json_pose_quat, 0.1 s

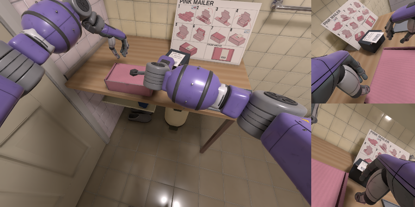R 641 35 902, 43 1 -90, 87 -25 42, 30, tips 15 24 124, 21 69 125, 4 69 125, -12 70 122. L 686 235 951, -1 0 -100, -68 73 0, 14, tips 15 -32 124, 21 -61 125, 4 -62 125, -13 -62 122. Base. Head 7 53. Camera 166 9 1287, 60 7 -79, 12 -99 0
{"right": {"position": [0.641, 0.035, 0.902], "rotation": [0.134, 0.771, 0.597, 0.177], "gripper": 0.030, "thumb": [0.015, 0.024, 0.124], "index": [0.021, 0.069, 0.125], "middle": [0.004, 0.069, 0.125], "ring": [-0.012, 0.070, 0.122]}, "left": {"position": [0.686, 0.235, 0.951], "rotation": [0.004, 0.365, -0.931, 0.001], "gripper": 0.014, "thumb": [0.015, -0.032, 0.124], "index": [0.021, -0.061, 0.125], "middle": [0.004, -0.062, 0.125], "ring": [-0.013, -0.062, 0.122]}, "base": [0.000, 0.000, 0.000], "head": [0.122, 0.917]}

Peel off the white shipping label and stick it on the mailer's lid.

{"right": {"position": [0.648, 0.033, 0.907], "rotation": [0.203, 0.768, 0.573, 0.199], "gripper": 0.022, "thumb": [0.015, 0.025, 0.124], "index": [0.021, 0.069, 0.124], "middle": [0.004, 0.068, 0.125]}}
